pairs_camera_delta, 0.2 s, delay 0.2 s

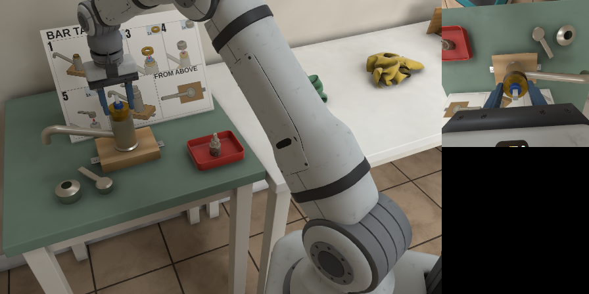R -248 -98 937, 0 76 65, -91 27 -31, 49. Base. Camera 687, 0 -76 -65

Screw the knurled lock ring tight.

position x=+0 y=+1 z=-1 rotation rx=+0.2 ry=+37.6 rz=+32.5 grip=-13
